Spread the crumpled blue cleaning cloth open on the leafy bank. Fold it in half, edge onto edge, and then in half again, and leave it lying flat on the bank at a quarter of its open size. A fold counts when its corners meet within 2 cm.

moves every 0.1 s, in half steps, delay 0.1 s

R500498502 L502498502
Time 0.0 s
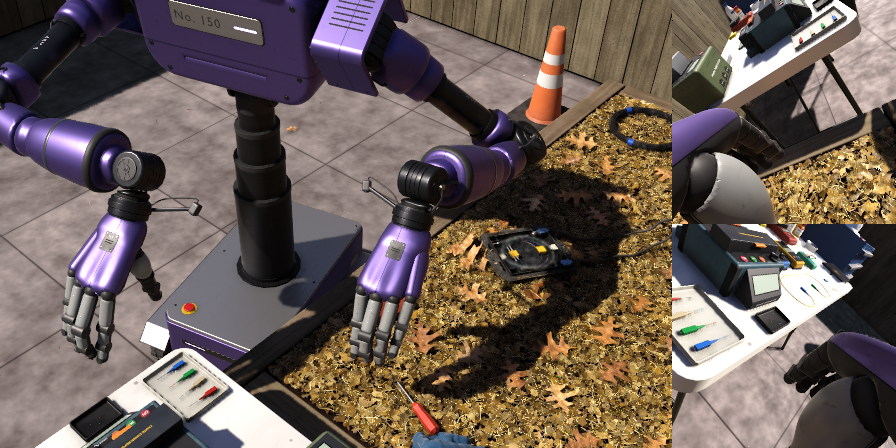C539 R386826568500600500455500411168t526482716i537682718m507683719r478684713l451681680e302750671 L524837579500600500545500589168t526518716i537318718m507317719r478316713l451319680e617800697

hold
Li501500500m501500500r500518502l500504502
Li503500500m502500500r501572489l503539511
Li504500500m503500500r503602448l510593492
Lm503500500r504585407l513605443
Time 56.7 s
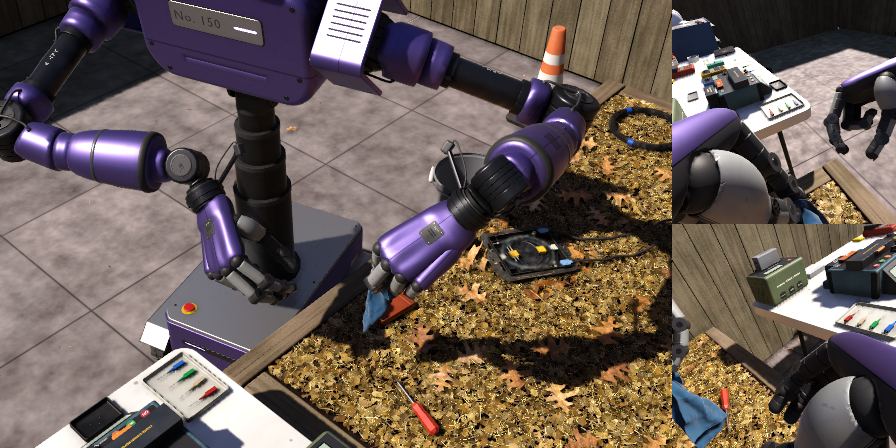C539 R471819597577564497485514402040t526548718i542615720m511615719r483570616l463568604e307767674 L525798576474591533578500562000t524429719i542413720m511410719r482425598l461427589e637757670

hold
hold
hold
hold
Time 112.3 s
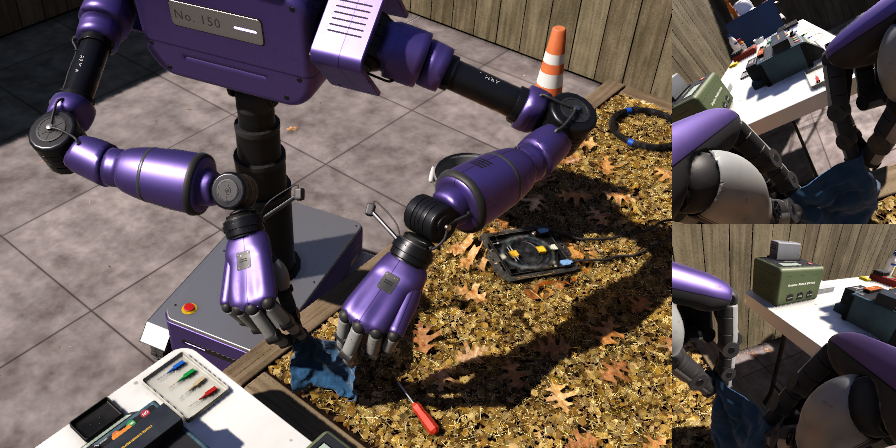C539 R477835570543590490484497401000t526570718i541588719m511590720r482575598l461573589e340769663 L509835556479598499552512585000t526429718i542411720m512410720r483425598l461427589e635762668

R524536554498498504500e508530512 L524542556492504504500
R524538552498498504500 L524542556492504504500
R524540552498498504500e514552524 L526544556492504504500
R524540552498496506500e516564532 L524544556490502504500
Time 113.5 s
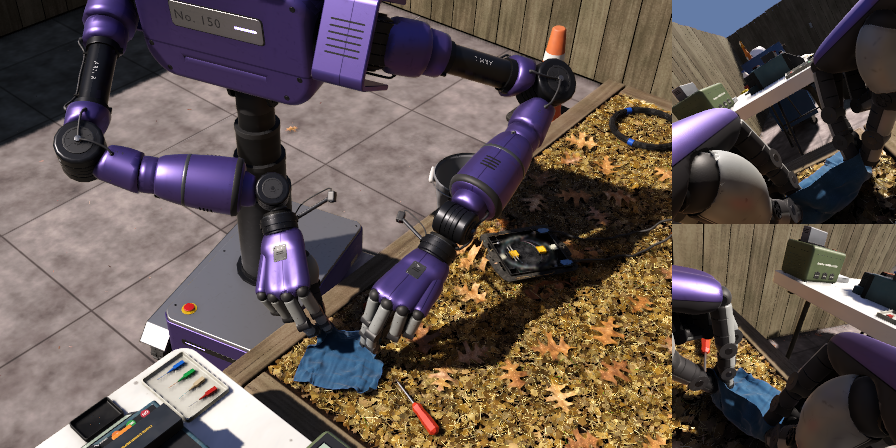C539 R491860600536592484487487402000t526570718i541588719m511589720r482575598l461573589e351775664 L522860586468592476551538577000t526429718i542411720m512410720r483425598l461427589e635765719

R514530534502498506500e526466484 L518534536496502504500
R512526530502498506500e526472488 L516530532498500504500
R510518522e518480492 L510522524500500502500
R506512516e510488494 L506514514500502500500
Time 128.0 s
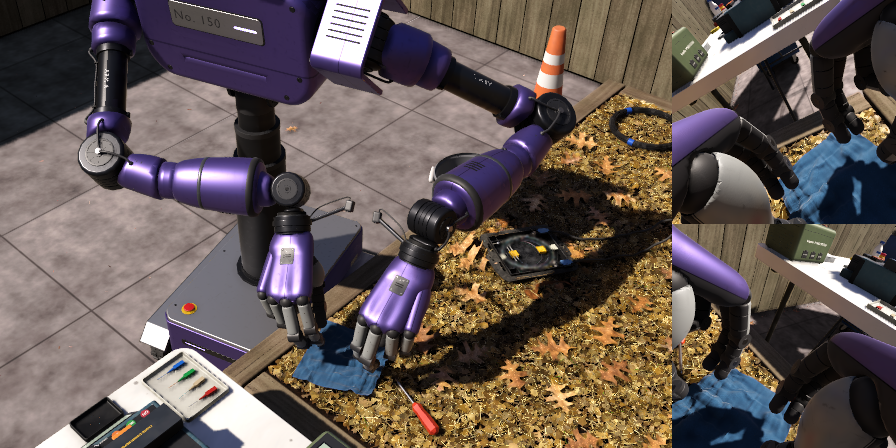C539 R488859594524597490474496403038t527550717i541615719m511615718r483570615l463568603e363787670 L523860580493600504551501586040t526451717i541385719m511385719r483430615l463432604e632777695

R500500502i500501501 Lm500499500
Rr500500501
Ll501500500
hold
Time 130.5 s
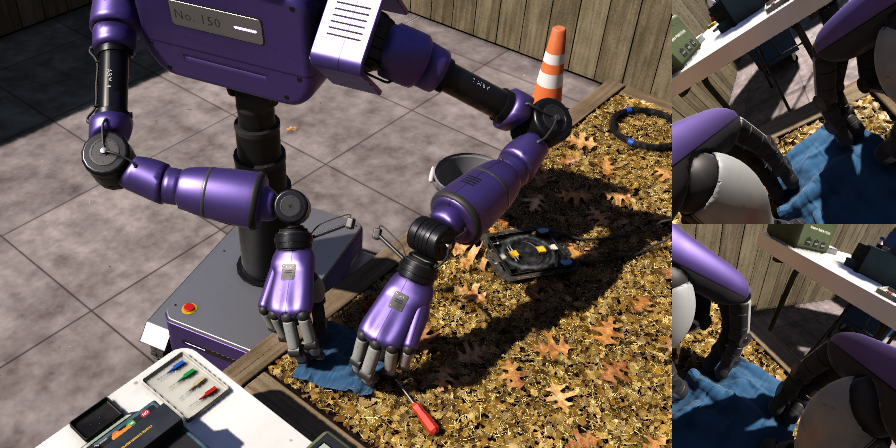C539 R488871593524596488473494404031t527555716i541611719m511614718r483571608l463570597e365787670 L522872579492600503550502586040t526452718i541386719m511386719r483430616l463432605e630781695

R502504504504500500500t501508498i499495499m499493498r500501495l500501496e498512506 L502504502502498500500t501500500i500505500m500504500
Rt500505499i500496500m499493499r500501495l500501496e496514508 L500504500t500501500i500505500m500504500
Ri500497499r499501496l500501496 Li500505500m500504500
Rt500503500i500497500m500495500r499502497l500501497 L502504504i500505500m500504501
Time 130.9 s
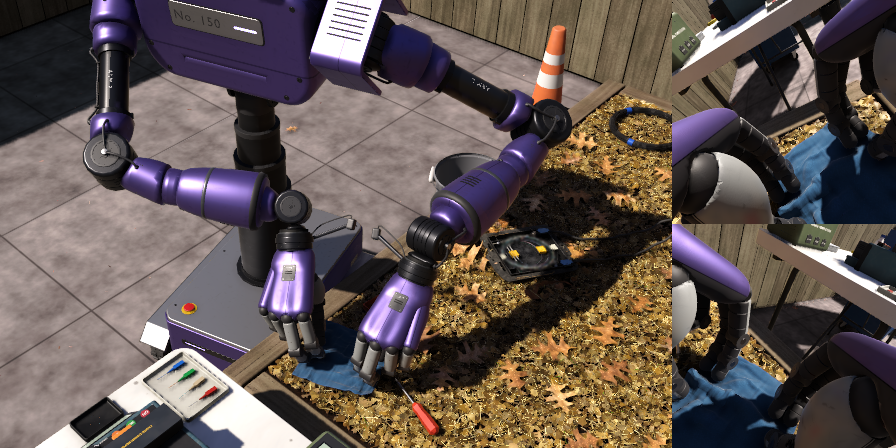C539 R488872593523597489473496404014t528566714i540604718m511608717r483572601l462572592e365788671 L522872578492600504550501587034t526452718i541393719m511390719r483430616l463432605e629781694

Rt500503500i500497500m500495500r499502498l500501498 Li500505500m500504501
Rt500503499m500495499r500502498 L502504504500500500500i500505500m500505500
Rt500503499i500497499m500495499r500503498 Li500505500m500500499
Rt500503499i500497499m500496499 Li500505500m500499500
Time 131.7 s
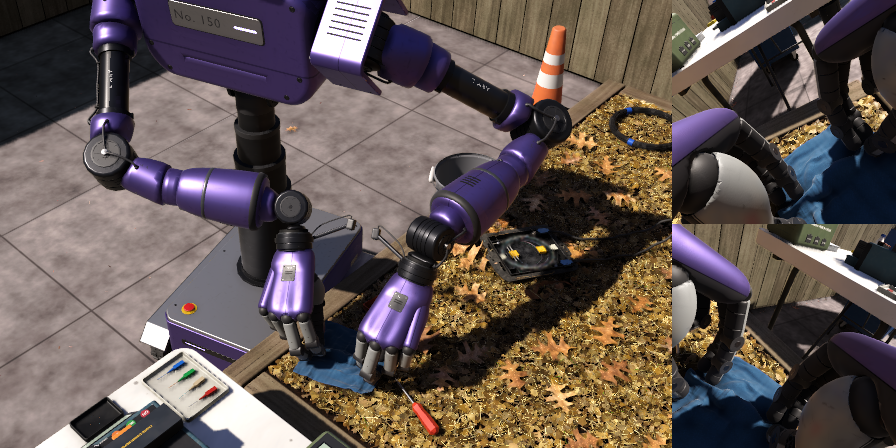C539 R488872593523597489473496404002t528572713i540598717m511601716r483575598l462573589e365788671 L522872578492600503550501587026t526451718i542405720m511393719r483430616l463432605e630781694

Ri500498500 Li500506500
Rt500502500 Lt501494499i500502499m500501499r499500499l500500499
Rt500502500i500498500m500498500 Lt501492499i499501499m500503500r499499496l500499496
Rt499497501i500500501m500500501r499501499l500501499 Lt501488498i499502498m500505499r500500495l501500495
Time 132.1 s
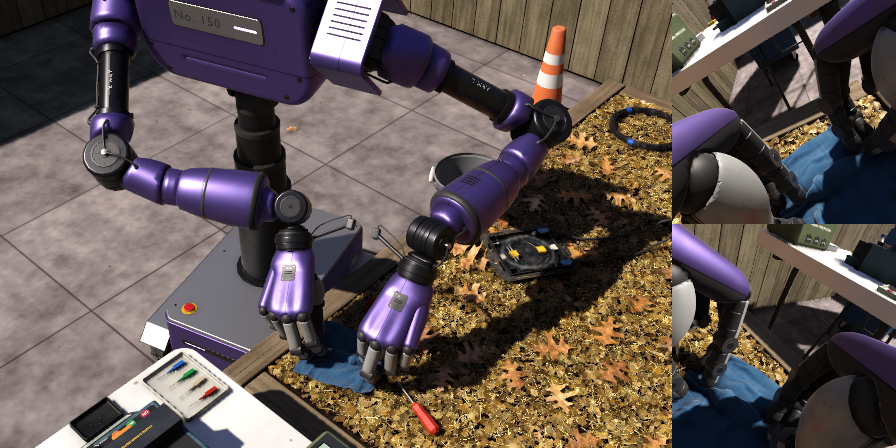C539 R488872593523597489473496404000t528574713i540597717m511599716r483575598l462573589e365788671 L523872578492600503550501587022t526451718i542411720m511393719r483430615l463432604e630781694

R502494502t499493503i501502502m500502502 L500494502t501485497i499505498m500507498r500500495l501499496
R502488502 L500488502t501485496i499507497m499508497r500499495l501499496
R502478502502500498500t500497502m500501501e490506504 L500476502r500499495l501499496
R502468504502500496500t500502500i500498500m500498500l501499500e488512508 L500468504t501492498i499505499m500504499r500499495l501499496
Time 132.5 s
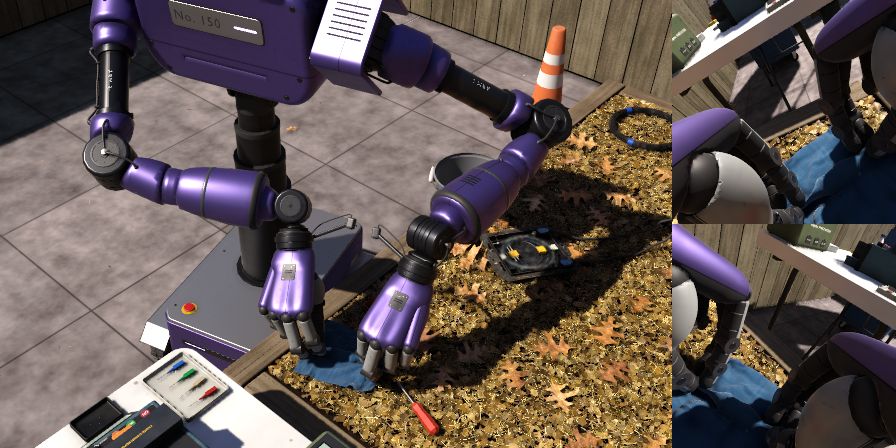C539 R488871593524597489473496404005t527568715i541598718m511600718r482576597l461574588e365788671 L523871578492600503550501587002t527436715i541415718m511401717r483429609l463430599e630781694

R502458506502500496500t499497502i500501501m500501501r500496509l502496508e484506504 L502460506r500499495l501499496
R502452506502500494500t499500502i500497501m500498502r500495519l502494516e484496498 L502452508502500500500i498506499m500502500r500499495l500499496
R504448510502500494500m500497501l502496514e484490494 L504448512t501492498m500502500r499499495l500499496
R504462510t500505500i500495500m500495500r500499509e488492494 L504462512m500502500r499499496l500499496
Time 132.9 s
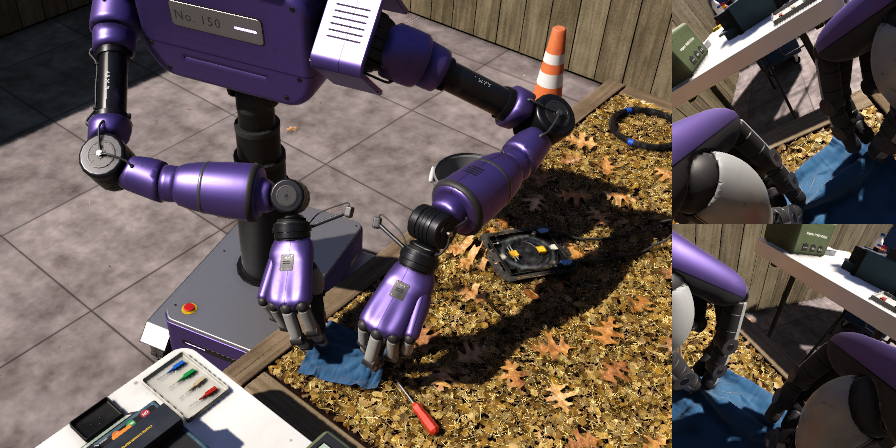C539 R489862594527596491473498404007t526566718i541598720m511600719r482571607l462569597e362789671 L523862579492600503549502587000t527433715i541415719m511405716r483429603l463429593e631778695

R504484508502498500500t500505500i500495500m500494500e496498496 L500484508m500502500r499498497l500499497
Rt500504500m500495500 Lt502493499m500502500l500499498
Rt501505498i499497499m500498499r500500499l500500499 Lr500497499
Rt501511497i499494498m500496498r500500495l501501496 L500498502502502500500
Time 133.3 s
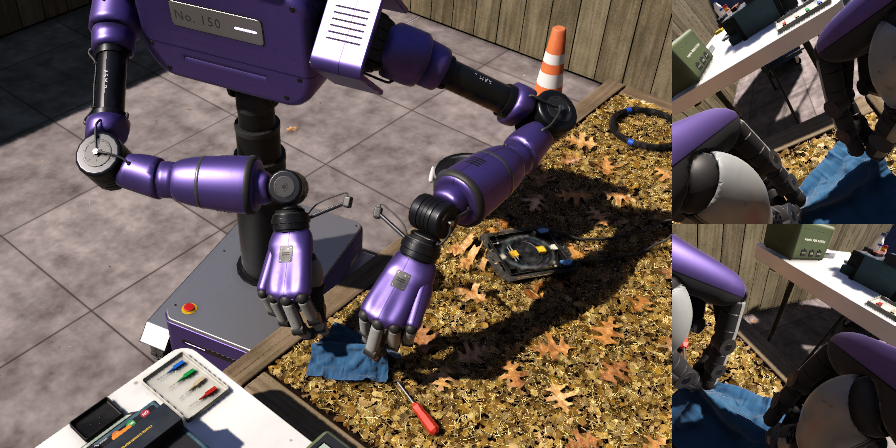C539 R489858595528596492473500404000t526572718i541592720m511593720r482571616l463568604e361788671 L523858580492600503549501587000t526430714i541415719m511407716r482427599l462427589e632777696

Rt502516495i498492497m499493497l501501495 Lt502494498m500502500
Rt501511497i499494498m499495498r500500495l502501495 L502498502t502493498r499499499
Rt500502499i500498499m500499499r500501495l501501496
Rt500500499i500499500m501500500r500501495l501501496 Lm500502499
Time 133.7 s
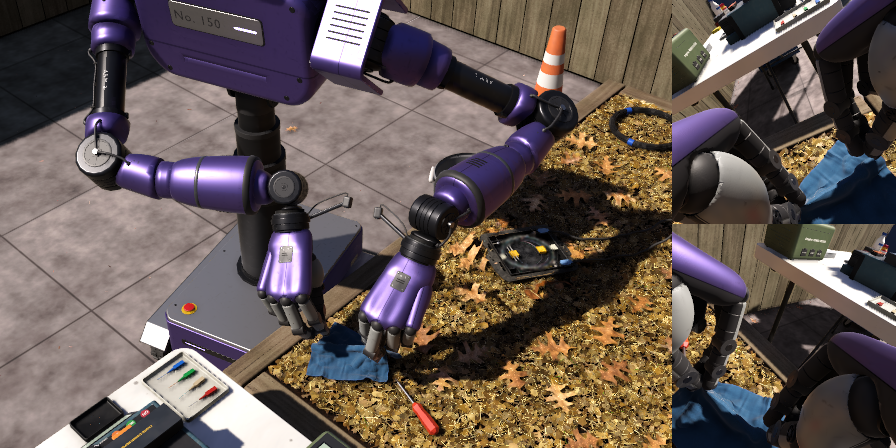C539 R489858595528596492473500404000t526575717i541591719m510591719r483571611l463569599e361787671 L523857580492600505550500587000t526430715i541415719m511408717r483425598l461427589e632776695

Rr500501496l500501497
Rt500502500r500501498l500501499 L502498502
R500500502t500496500i500506500m500506500r500501501l501500502
R502504500t500484501i501517502m500511500r499501505l500500504
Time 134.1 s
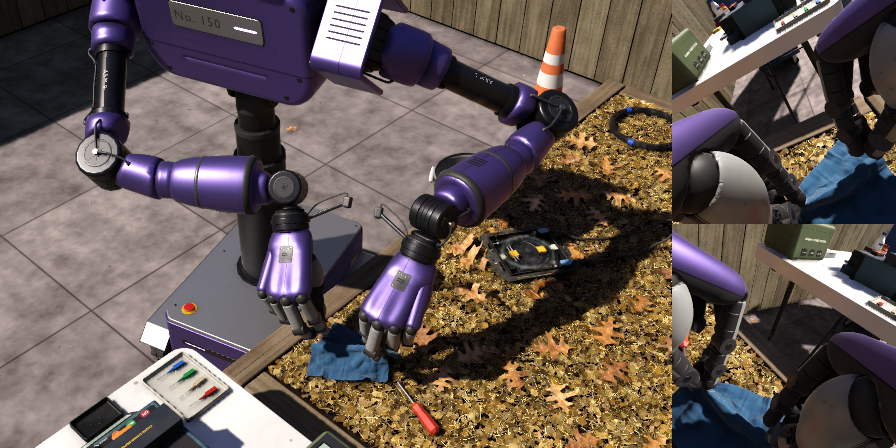C539 R489858595528596492474500404000t526573717i542591720m511592719r483572606l463571595e361788671 L523857580492600504550500587000t526429715i541415719m511408717r482425598l461427589e632776695

R504508500498500500500t500477500i500521500m500520501r499501506l499501505
R508512500496500500500t500480500i499515500m500519500r499501505l499500505
R508516500t500489500i499510499r500500504
R508520500496502500500
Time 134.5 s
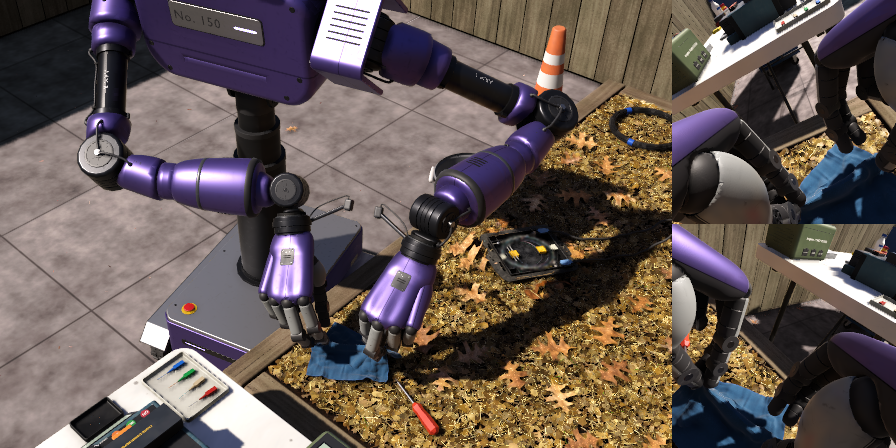C539 R491860595528595491474498404039t526549717i541613720m511615719r482573613l462571602e363788671 L523857580492600504550500587000t526429715i541415719m511408717r482425598l461427589e632776695

R506522498496502500500r500499502l501499501e506496498
R506524498496502500500r500498502l501499501e504488492
R504526498l501499501e502490494
R502530502l501499501e502498498
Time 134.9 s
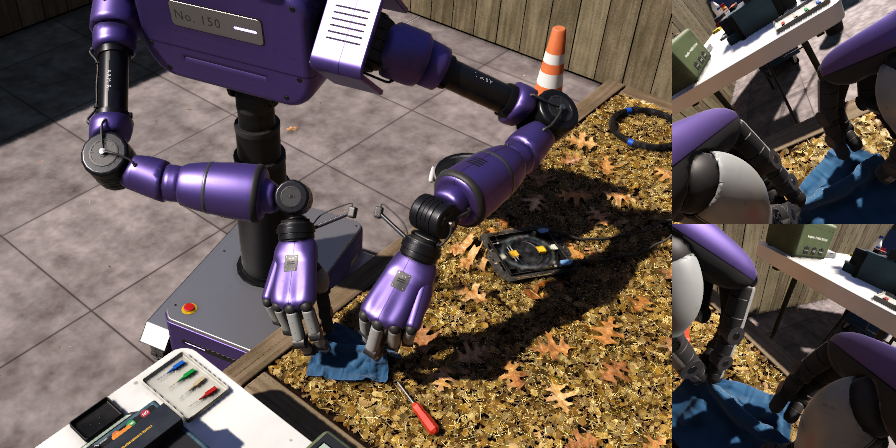C539 R492865594528595488472496404042t526548718i541616720m511616719r482571615l462570603e364787670 L523857580492600504550500587000t526429715i541415719m511408717r482425598l461427589e632775695

R502526500l501499501
R502522502
R500516502e498500500
R500510502
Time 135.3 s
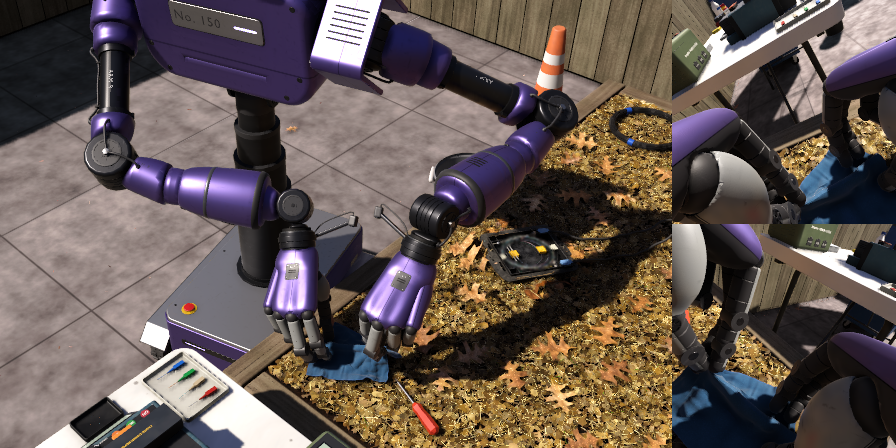C539 R492871594528595488472496404042t526548718i541616720m512616718r482570616l463569604e366787671 L523857580492600504550500587000t526429715i541415719m511408717r482425598l461427589e632776695

Rm499500501
hold
Rm499500502
R500508502500500500500m500501502
Rt500504500i500495500m500498502
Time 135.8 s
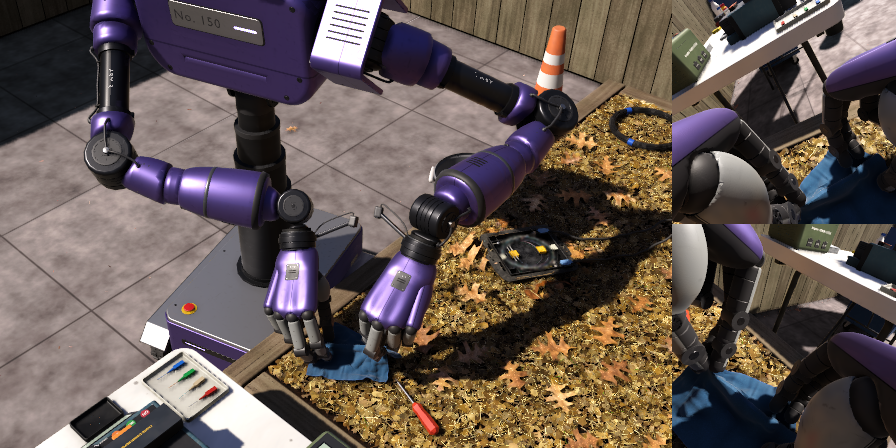C539 R492871594528595487473495404042t526548718i541616720m511615718r482570616l463569604e366787670 L523857580492600504550500587000t526429715i541415719m511408717r482425598l461427589e632775695

R500508504t500505500i500494500m500496501
Rt500505500i500494500
Rt500504500i500494499m500495500
Rt500504500i500494500
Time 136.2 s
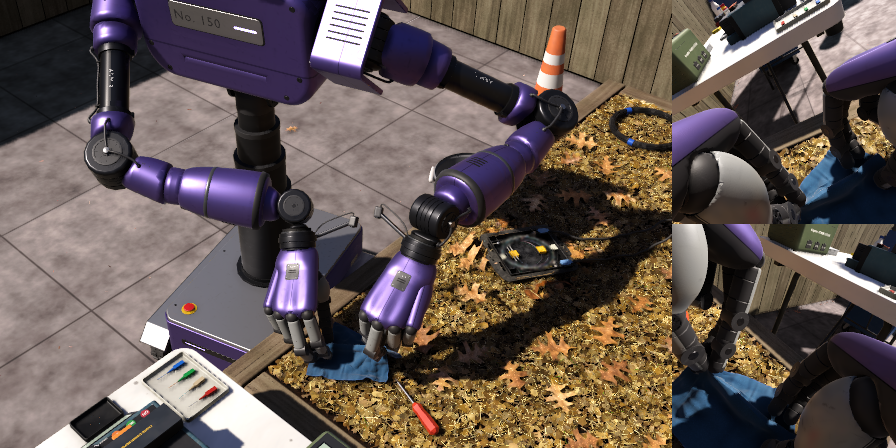C539 R492871593527595487473494404033t526553718i541610720m511613719r482570616l463569604e366787670 L523857580492600504550500587000t526429715i541415719m511408717r482425598l461427589e632775695

Rt500504500i500494500m500495500
Rt500504500i500495500m500495500
Rt500504500i500494500
Rt500504500i500494500m499494500
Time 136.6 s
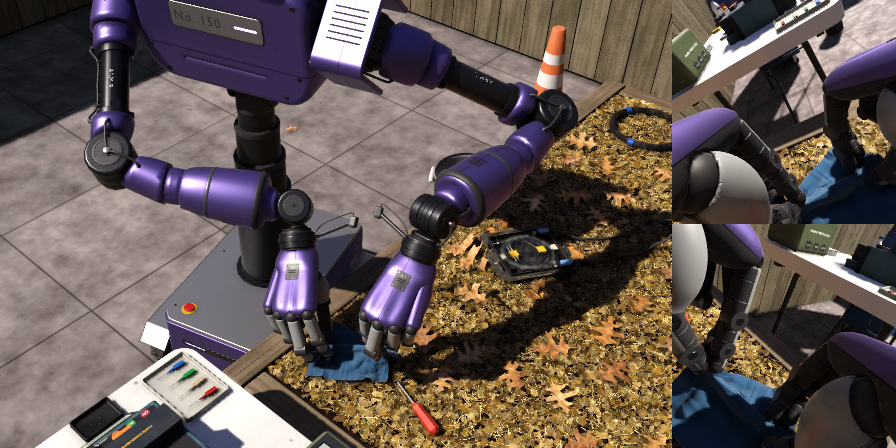C539 R492871593527595486473494404023t527558718i541602720m512612719r482570616l463569604e366786670 L523857580492600504550500587000t526429715i541415719m511408717r482425598l461427589e632775695

Rt500504500i500494500m499499500
Rt500504500i500494500
Rt499504500i500494500
Rt499504500i500494500m500499500
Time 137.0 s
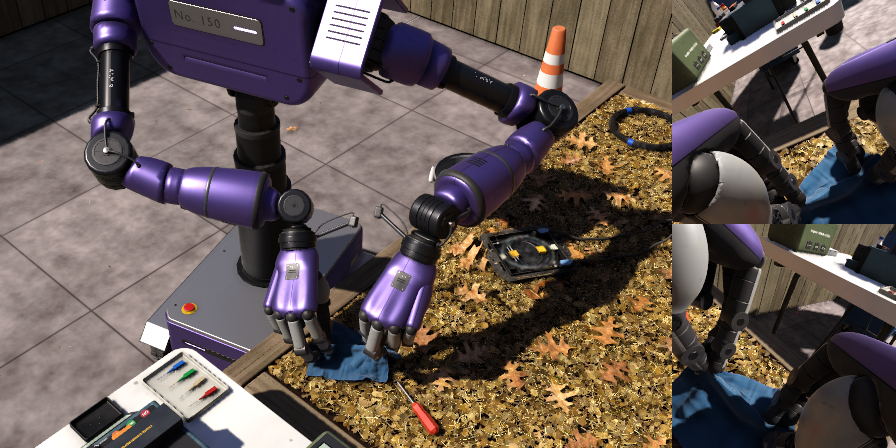C539 R492871593527595486473494404015t527563718i541595720m511613719r482570616l463569604e366786670 L523857580492600504550500587000t526429715i541415719m511408717r482425598l461427589e632775695

Rt500504500i500493499m500499500
Rt500505500
Rt500505500m499500500
Rt500505500
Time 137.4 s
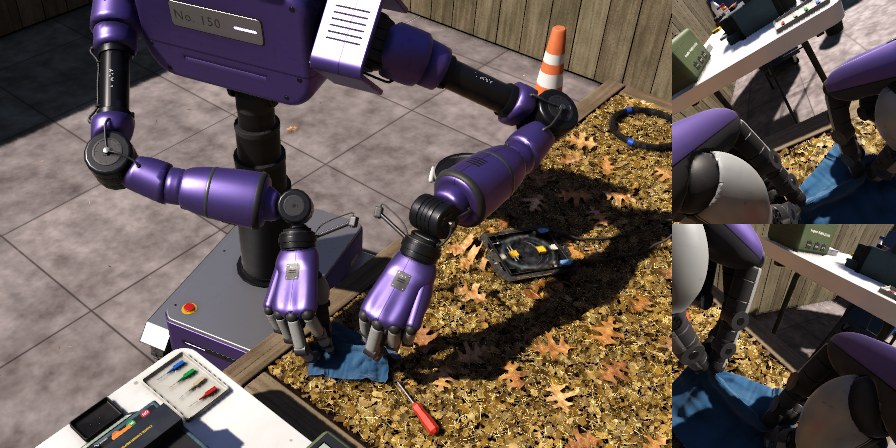C539 R492871593527595486473494404008t526567718i542588720m511613719r482570616l463569604e366787670 L523857580492600504550500587000t526429715i541415719m511408717r482425598l461427589e632775695

Rt500506500
Rt500507499m500501500
Rt500508499
Rt501506498i499496499m500499500r500500499
Rt501512495i498493497m500495499r500501495l501500496
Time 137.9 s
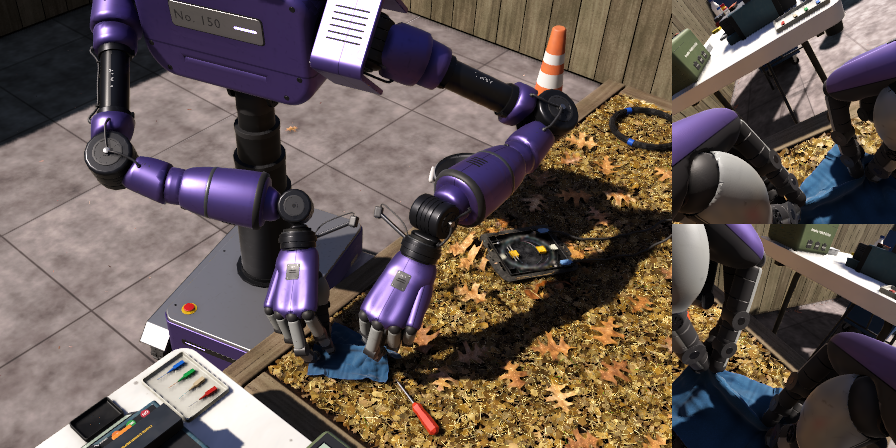C539 R492871594528595487473495404006t526570719i543591720m511615718r482570616l463569604e366787670 L523857580492600504550500587000t526429715i541415719m511408717r482425598l461427589e632775695

Rt502518493i497489496m500492498r500500495
Rt503519493m500492498r500500495l501501496
Rr500501495l501501496
Rr500501495l501501496
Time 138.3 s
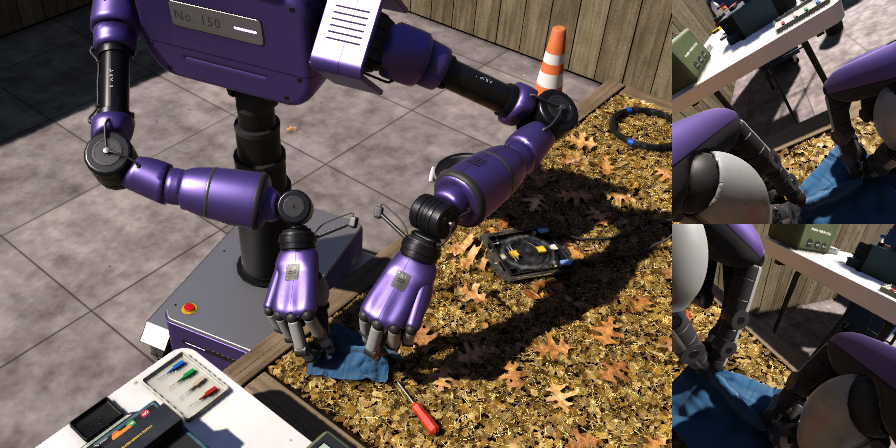C539 R492871593528595487473495404000t523576716i543591720m511610717r482570610l463569599e366787670 L523857580492600504550500587000t526429715i541415719m511408717r482425598l461427589e632776695

Rt505513496i496488496r500501495l501501496
Rr500501495l500501496
Rr500501495l500501496
Rr500501495l500501496
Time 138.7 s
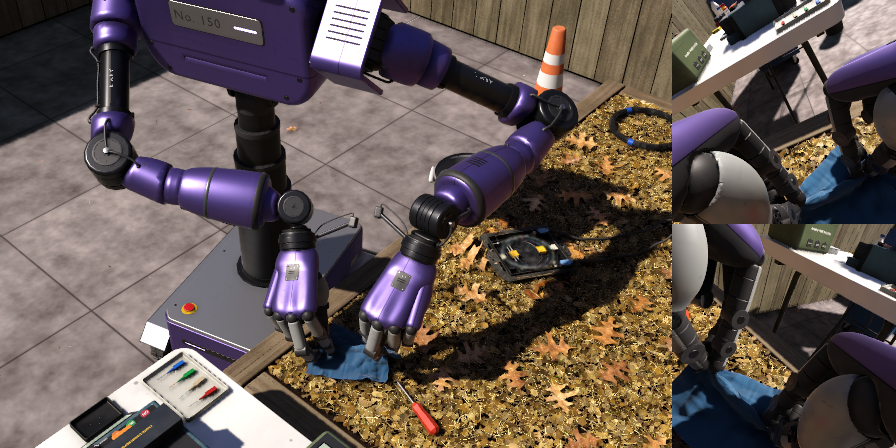C539 R492871593528595487473495404000t523577716i543591721m511609717r483571604l463571594e366787670 L523857580492600504550500587000t526429715i541415719m511408717r482425598l461427589e632775695

Rr499501496l500501496
Rr499502497l500501497
Rl500501498
Rr500503498
hold
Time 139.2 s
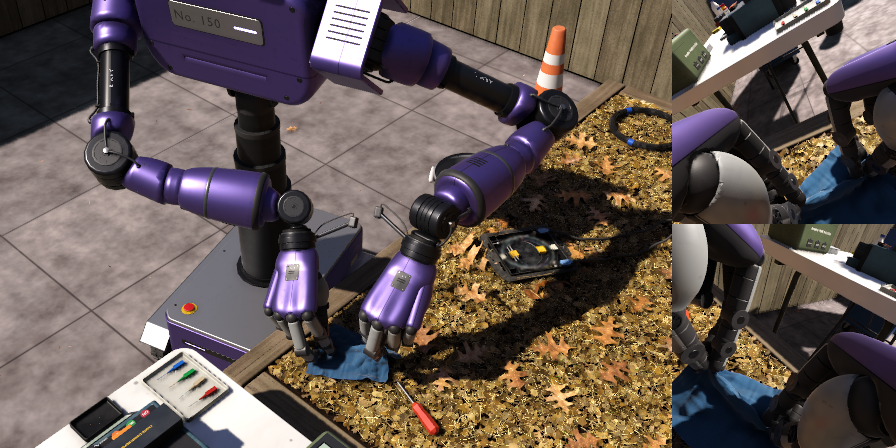C539 R492871593528595487473495404000t523577716i543591721m511609717r482574598l461573589e366787670 L523857580492600504550500587000t526429715i541415719m511408717r482425598l461427589e632775695

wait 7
R500500504
R500492504e492506504
R500480504502500498500e490510506 L500496500
R500466502504500498500t505510497i496489496m500501501e486510506 L500494500
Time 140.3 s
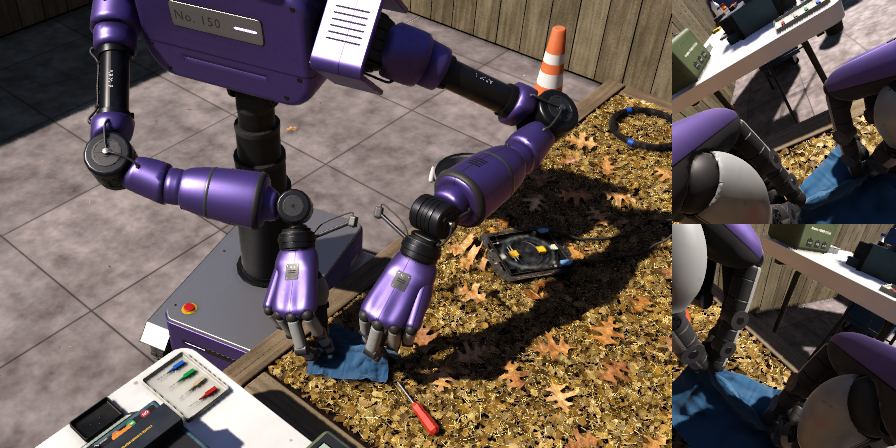C539 R492870594528595488473496404000t523577716i543591721m511607716r483575598l461573589e365788671 L523857580492600504550500587000t525429715i541415719m511408717r482425598l461427589e633775695

R498458500504500496500t504505499i497492497m500503502r499501499e486510506 L502494500
R496454498504500496500t504507498i497491497m500502501e484502502 L502494498
R494454494t505508497i497490496m499500500e482492494 L498488494
R492454488502500498500t505510497i497488496m500498499e482484490 L496484488
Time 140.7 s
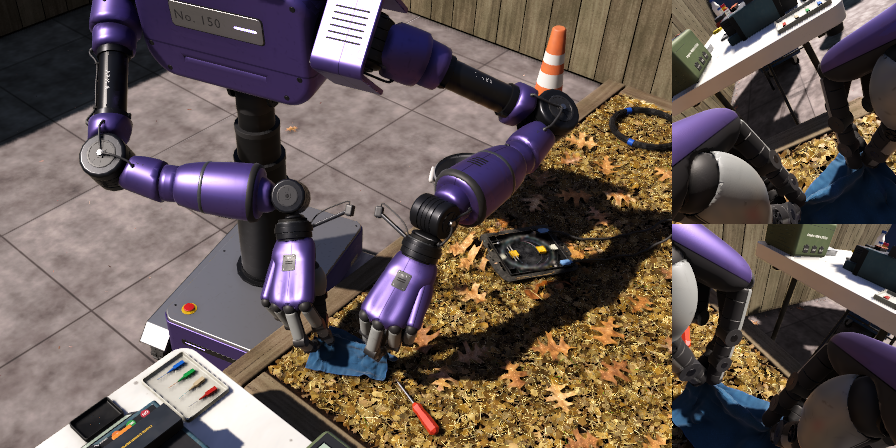C539 R491861593531595490473499404000t523578716i543591721m511609718r482575597l461573588e363788671 L523856580492600504550500587000t525429715i541415719m511408717r482425598l461427589e633775694

R490456482t505512496m500497499 L492476480
R486454474500498498500t505513496 L490468472
R484456472t505507498i496490497m500501501 L488464470500500498500
R484458468500498498500t504505499i497491497m500503501 L488464468
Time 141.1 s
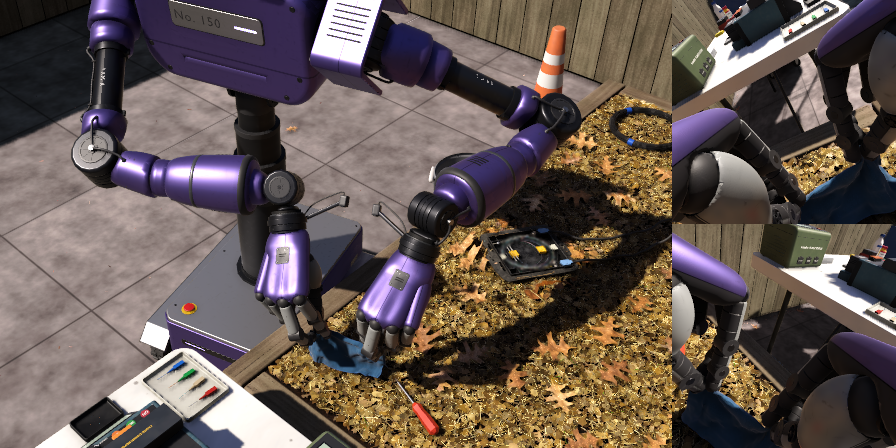C539 R489852589532594491473500404000t523579716i543591721m511606717r482575597l461573588e360784668 L522851575493600505550500587000t525429715i541415719m511408717r482425598l461427589e633774688

R486460472t504504499i497492497e480468482 L488466472
R486466476t505503499e482470484 L490470476
R492476484 L494478484
R496486490t505504499 L496486490
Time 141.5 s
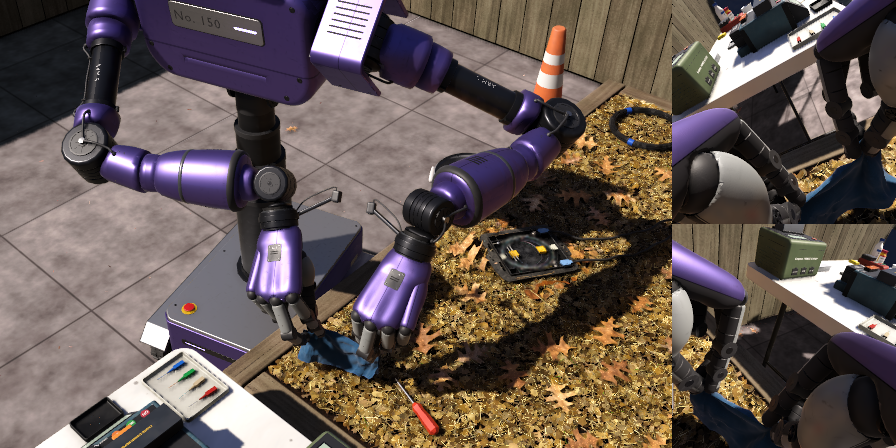C539 R486845583533594491474500403000t522578716i543591721m511609718r482575597l461573588e357777665 L519844568493600505550499587000t526429715i541415719m511408717r482425598l461427589e633772678

R498492496 L500494498
Rt505503499
L500498502498500502500
L500498502
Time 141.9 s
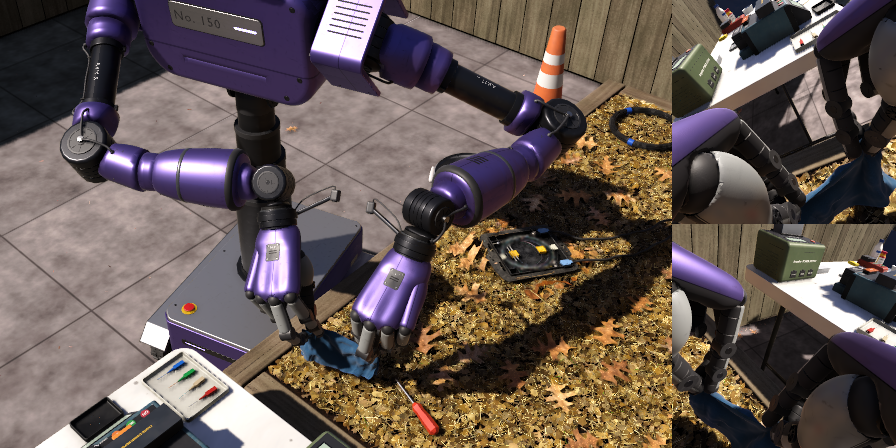C539 R485843582533594491474500403000t522578716i543591721m511609718r482575597l461573588e356776664 L519843567493600505550499587000t526429715i541415719m511408717r482425598l461427589e633771677

Rt505503500
hold
hold
hold
